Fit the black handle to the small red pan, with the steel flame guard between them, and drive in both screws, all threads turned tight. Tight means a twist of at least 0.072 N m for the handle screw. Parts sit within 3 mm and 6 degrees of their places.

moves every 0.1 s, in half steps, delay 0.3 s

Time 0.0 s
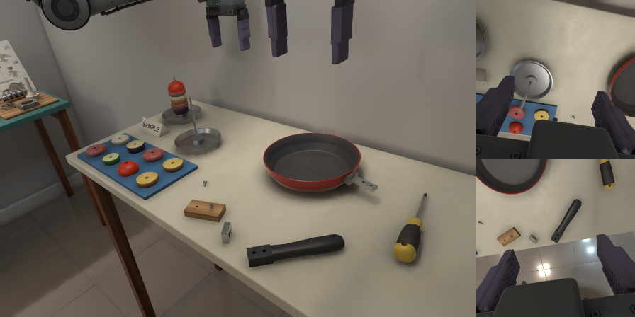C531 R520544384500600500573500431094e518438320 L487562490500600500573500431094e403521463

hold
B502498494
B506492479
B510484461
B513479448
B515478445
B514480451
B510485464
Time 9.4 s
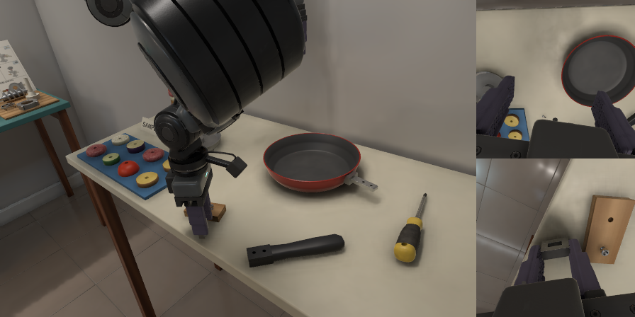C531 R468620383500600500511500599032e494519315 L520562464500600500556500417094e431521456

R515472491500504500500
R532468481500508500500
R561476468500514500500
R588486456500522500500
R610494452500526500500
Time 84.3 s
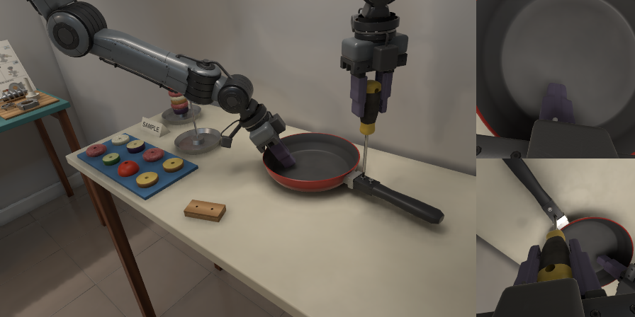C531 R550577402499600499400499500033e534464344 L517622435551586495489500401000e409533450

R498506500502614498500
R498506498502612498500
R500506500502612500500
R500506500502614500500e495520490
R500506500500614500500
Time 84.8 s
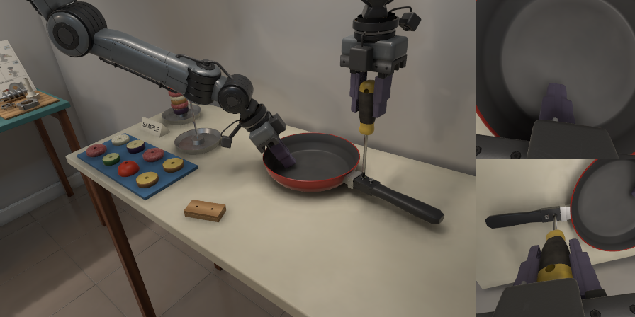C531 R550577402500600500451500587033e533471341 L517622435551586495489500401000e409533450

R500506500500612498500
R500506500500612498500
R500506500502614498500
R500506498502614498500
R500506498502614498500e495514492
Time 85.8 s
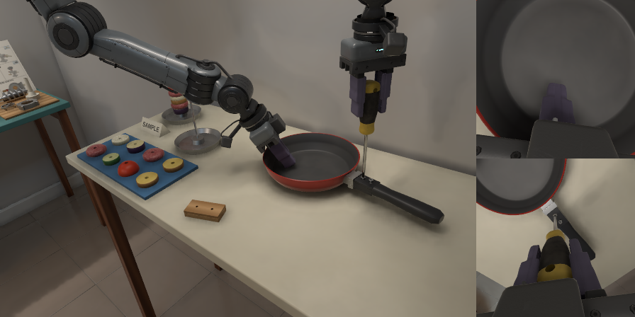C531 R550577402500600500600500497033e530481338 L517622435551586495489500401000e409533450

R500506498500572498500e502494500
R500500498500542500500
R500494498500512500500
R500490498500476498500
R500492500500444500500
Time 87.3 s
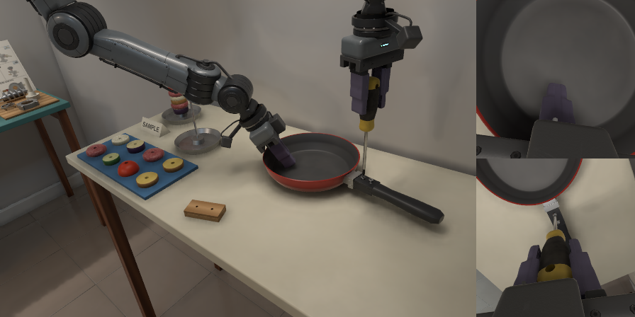C531 R550575402500600501579499562033e532475338 L517622435551586495489500401000e409533450

R500500498500388500500
R498500500500390500500
R498500500500390500500
R500500500500388500500e505476512
R500500498500388500500
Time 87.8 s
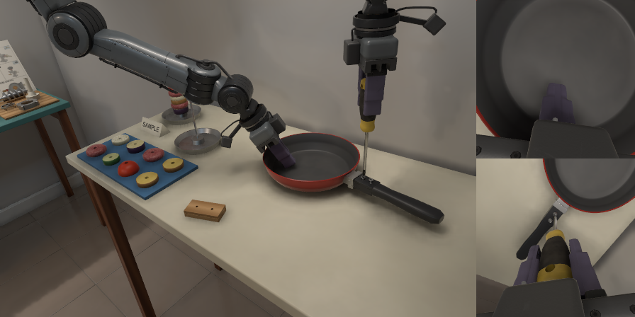C531 R550575402500600500485500599033e533470340 L517622435551586495489500401000e409533450

R500500500500390500500
R500500498500390500500
R500500498500388500500
R500500500500388500500e504472518
R500500500500392500500
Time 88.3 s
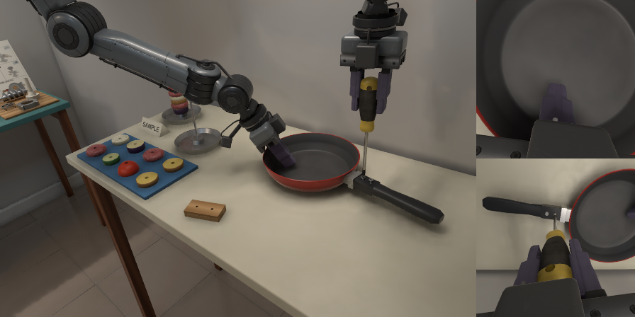C531 R550576402500600500406500535033e534465343 L517622435551586495489500401000e409533450

R500500500500408500500
R498504498500430500500
R500506500500460500500
R500510500
R500510500
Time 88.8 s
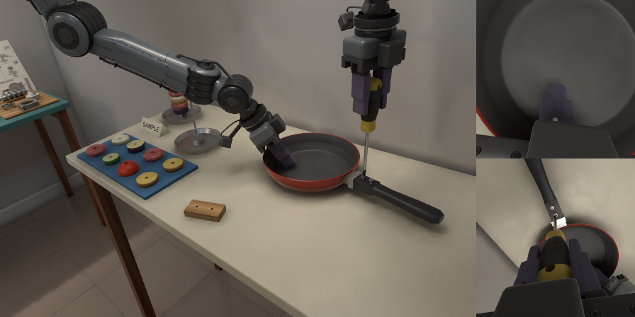C531 R550576402500600500418500443033e535459346 L517622435551586495489500401000e409533450

R500508500
hold
hold
R498506498500528498500
R498506498500560498500
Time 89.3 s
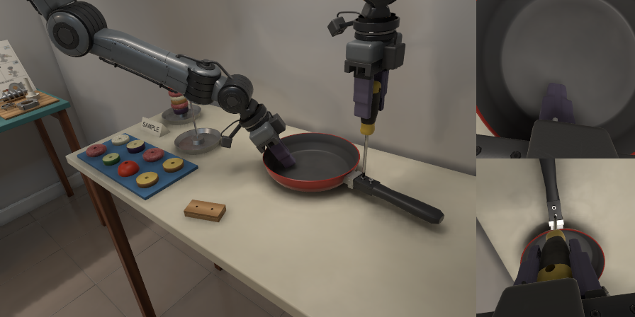C531 R551577402499600500425499434033e535460348 L517622435551586495489500401000e409533450

R498506498500586500500
R500506498502604500500
R498506498502612500500
R498506498500614500500e497522486
R498506500500614500500
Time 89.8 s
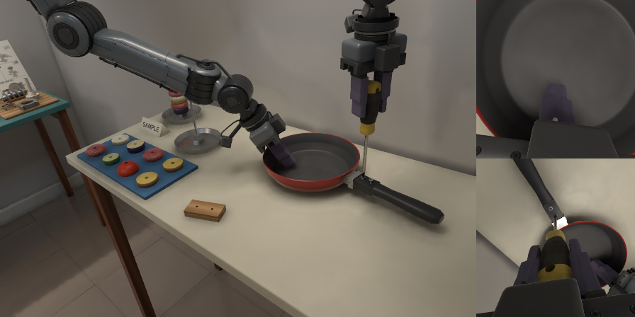C531 R550577402499600499401499488033e534464345 L517622435551586495489500401000e409533450

R498506500500614498500
R498506500502614498500
R500506498502614500500
R500506500502614500500
R498506500500614498500e495520492
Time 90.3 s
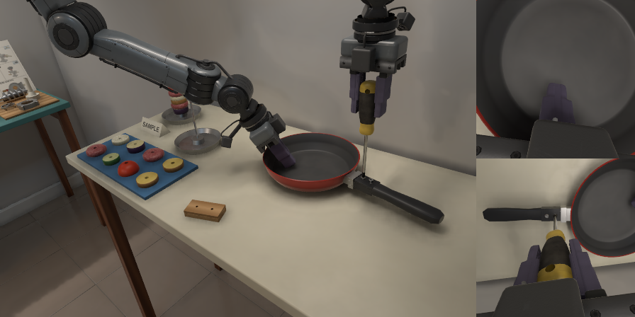C531 R550577402500600500441500581033e533470341 L517622435551586495489500401000e409533450

R498506500500614498500
R500506500502614500500
R500506500502614500500
R500506500500614498500
R500506500500614498500e493518495
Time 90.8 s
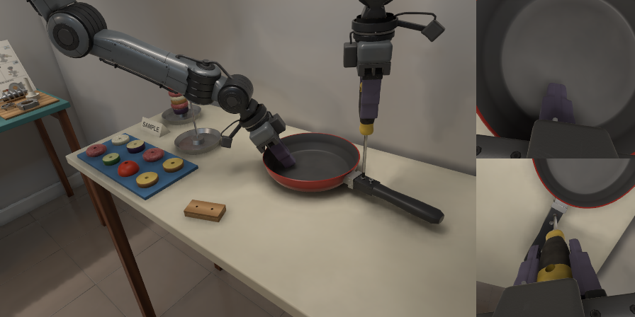C531 R550577402500600500542500591033e532475339 L517622435551586495489500401000e409533450

R500506498502612498500
R500506498502614498500
R500506500502614500500
R502506500500614500500
R500506500500610498500e494514499
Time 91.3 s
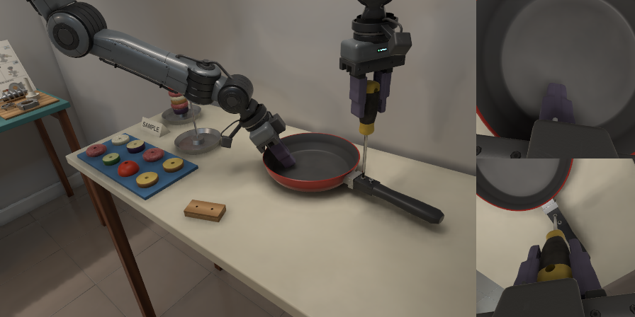C531 R550577402500600500600500507033e530481338 L517622435551586495489500401000e409533450

R500506498502594498500
R500504498502574498500e497504494
R500500498500542500500
R500494500500510500500e506486499
R500490498500476500500
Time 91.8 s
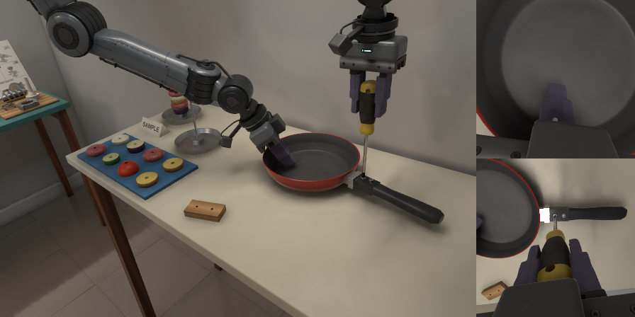C531 R550577402500600500567500425033e529484337 L517622435551586495489500401000e409533450

R500490500500444500500
R498496500500416500500
R498500500500398500500
R500500498500392500500
R500500500500390500500e506478501
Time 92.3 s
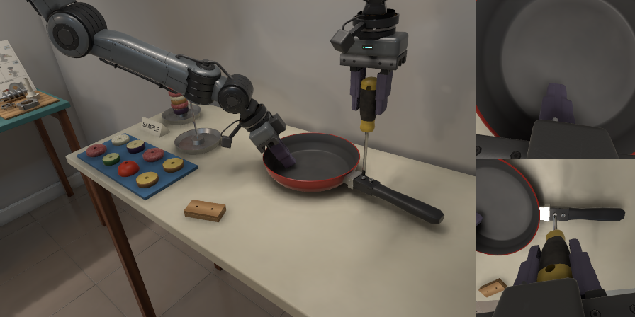C531 R550576402500600500588500452033e530480337 L517622435551586495489500401000e409533450

R498500500500388500500
R498498500500388500500
R498500498500390500500
R500500498500390500500
R500500500500390500500
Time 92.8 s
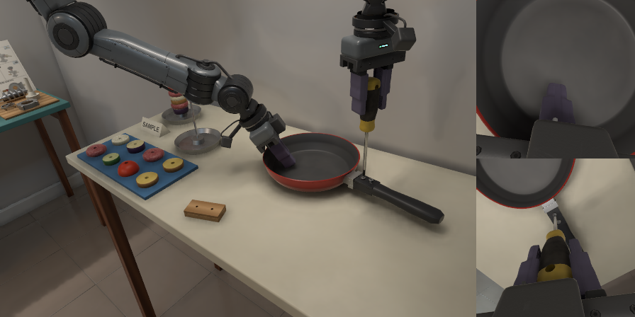C531 R550576402500600500585500552033e532476338 L517622435551586495489500401000e409533450

R498500500500390500500
R498500498500388500500
R498500498500388500500
R500500498500388500500e505478508
R500500500500388500500
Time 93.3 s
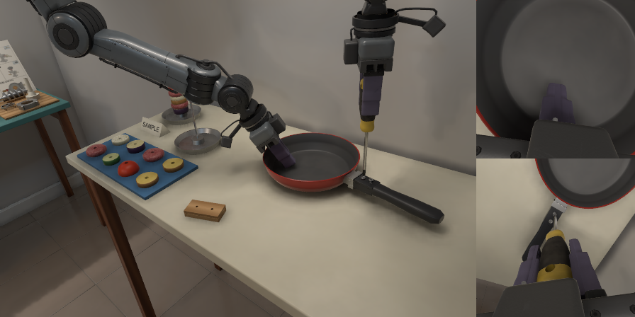C531 R550576402500600500496500600033e533472339 L517622435551586495489500401000e409533450

R500500500500390500500
R500500500500390500500e505474514
R500500498500388500500
R500498498500388502500
R500500498500390502500
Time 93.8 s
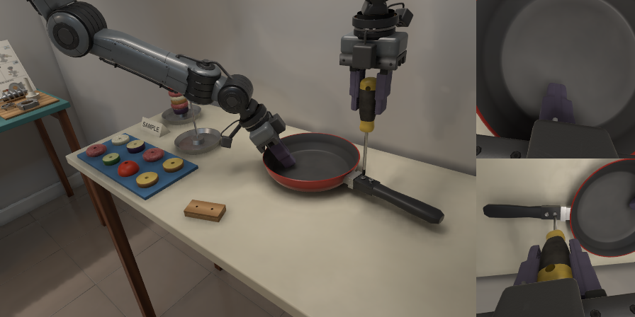C531 R550576402500600500411500546033e534465342 L517622435551586495489500401000e409533450

R500500500500392500500
R500502500500408500500
R498504500500428500500
R500506500500460500500
R498510500
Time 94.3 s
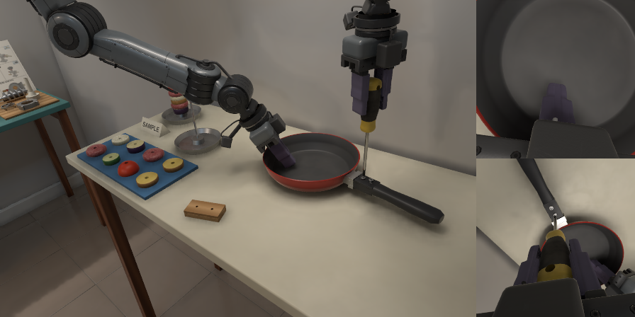C531 R550576402499600500414499450033e535460346 L517622435551586495489500401000e409533450

R498510498
R500508498
hold
R498506498500500498500
hold
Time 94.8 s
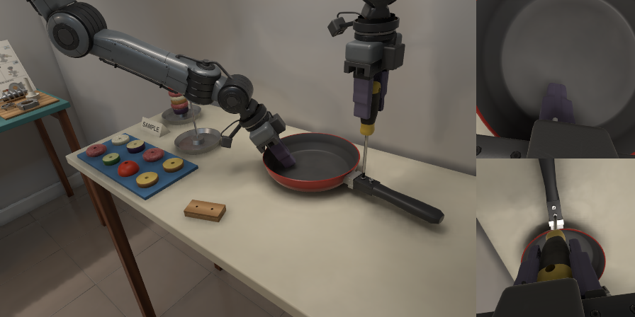C531 R551577402499600500424499435033e535460347 L517622435551586495489500401000e409533450

hold
R500506498500528500500e500504502
R500506498500560500500
R498506498500586498500
R498506498500604498500
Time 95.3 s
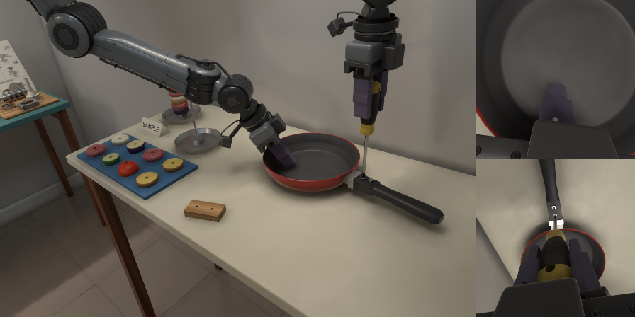C531 R551577402499600500419499441033e535460347 L517622435551586495489500401000e409533450

R498506498500612500500
R498506498500614500500
R498506498500614500500
R498506498502614500500
R498506498502614500500e497518488
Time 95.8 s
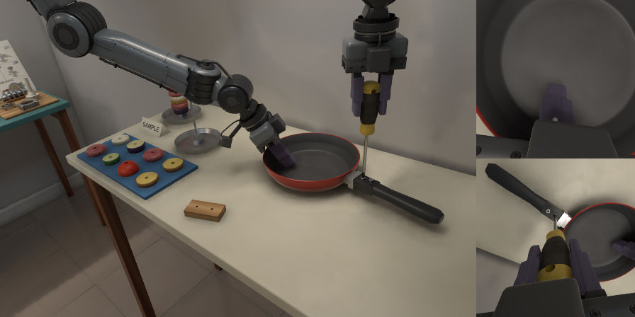C531 R550577402499600499405500531033e534466344 L517622435551586495489500401000e409533450

R498506500500614500500
R498506500500612500500
R498506500500614500500
R500506500502614500500
R500506500502614500500
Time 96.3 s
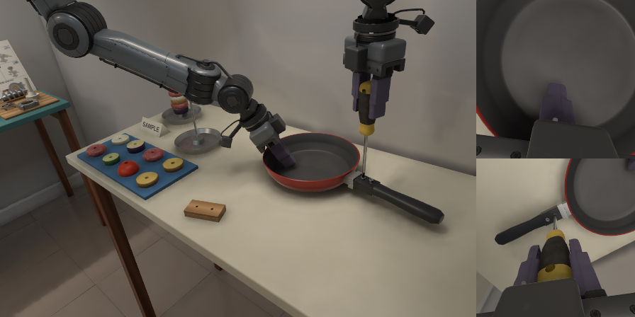C531 R550577402500600500480500598033e533472341 L517622435551586495489500401000e409533450

R500506500500614498500
R498506500500612498500
R500506500502612498500e495514492
R500506498502614500500
R500506500500614500500
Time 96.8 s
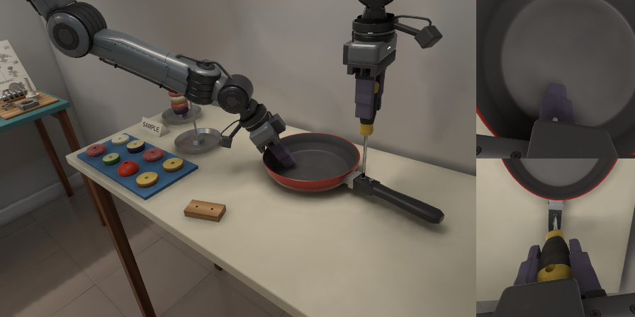C531 R550577402500600500576500565033e531478339 L517622435551586495489500401000e409533450

R500506500500614498500
R500506498502614498500
R500506498502610498500
R500506498500594500500
R500504500500574500500
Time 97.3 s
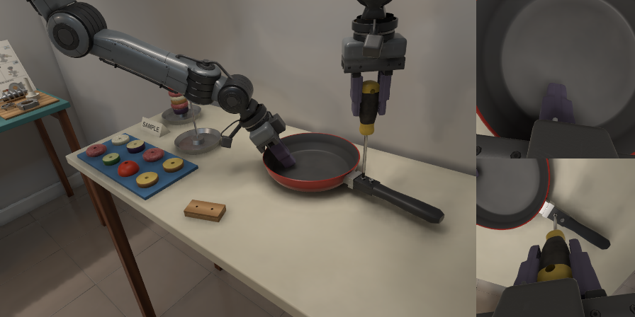C531 R550577402500600500594500465033e529483337 L517622435551586495489500401000e409533450

R500500498500542498500e502496498
R500494498500510498500
R500490498500476500500e508476499
R500492500500444500500e508474503
R502496500500418500500
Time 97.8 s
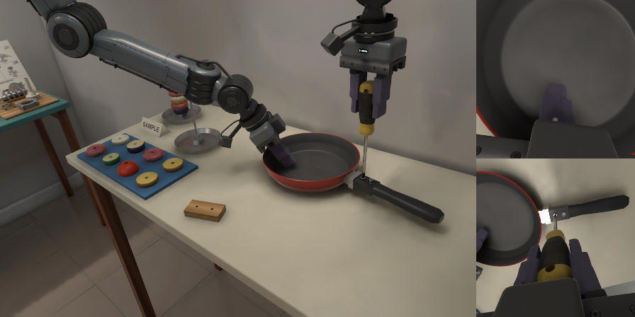C531 R550577402500600500563500422033e529484337 L517622435551586495489500401000e409534450

R498498500500400500500
R498500500500390500500
R500500500500388500500
R498500498500390500500e509478505
R498498498500390500500
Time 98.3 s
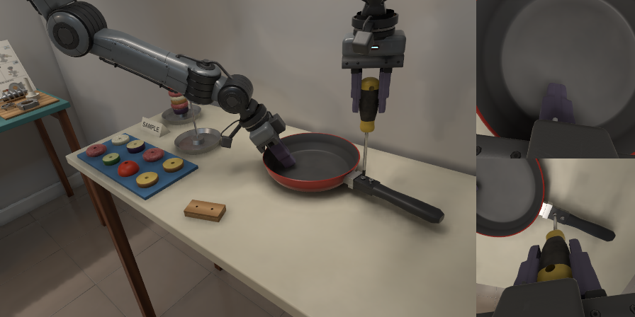C531 R550576402501600500600499491033e531479337 L517622435551586495489500401000e409533450

R500500498500388500500
R500500500500388500500
R498500500500390500500
R498500500500390500500
R498500498500388500500
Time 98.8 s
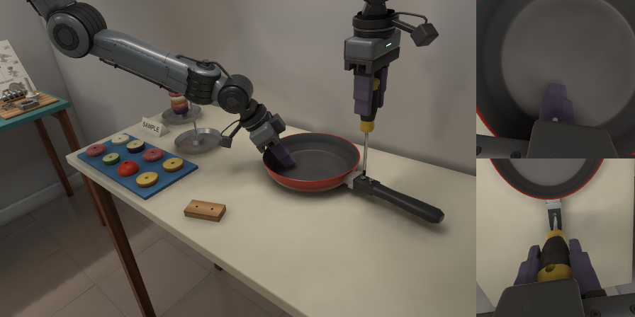C531 R550576402500600500556500583033e532473339 L517622435551586495489500401000e409533450

R500500498500388500500
R500500500500390500500
R500500500500390500500
R498500500500388500500
R498500498500388500500e505474516
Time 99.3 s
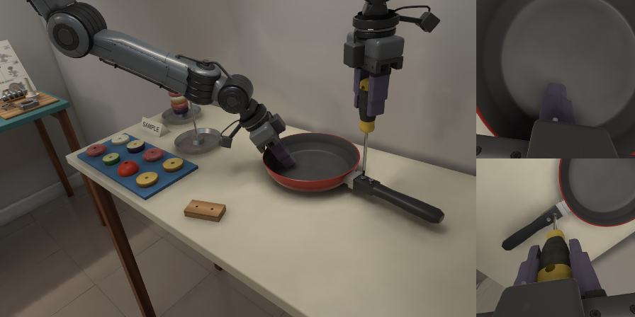C531 R550576402500600500456500590033e533469341 L517622435551586495489500401000e409533450

R500500498500390500500
R502500500500390500500
R500500500500388500500
R500500500500392500500
R500500498500408500500
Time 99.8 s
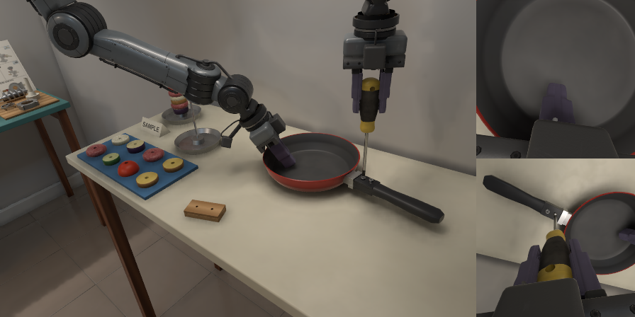C531 R550576402500600500400500505033e535463344 L517622435551586495489500401000e409533450

R498502498500430500500
R500508500500460500500
R500510500
R498510500
R500508500
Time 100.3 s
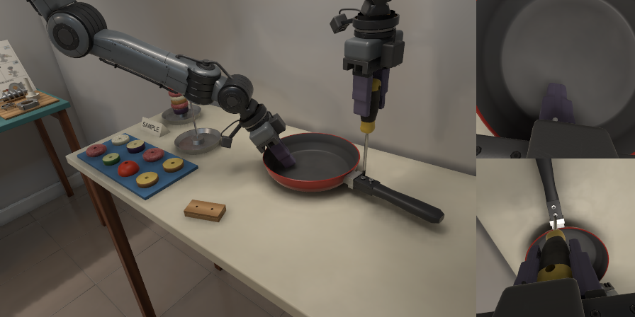C531 R551577402500600500423500436033e535459347 L517622435551586495489500401000e409533450

R500506500500500500500
hold
R498506498
hold
R498506498500506498500
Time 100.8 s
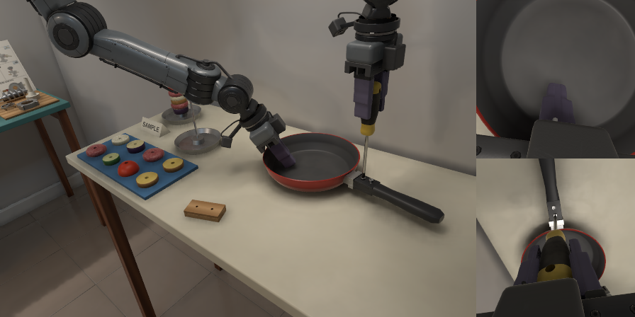C531 R551577402499600500424499435033e535460348 L517622435551586495489500401000e409533450

R498506498500530498500
R498506498500560500500e500510496
R498506498500588500500
R498506498500608500500
R498506498500616500500
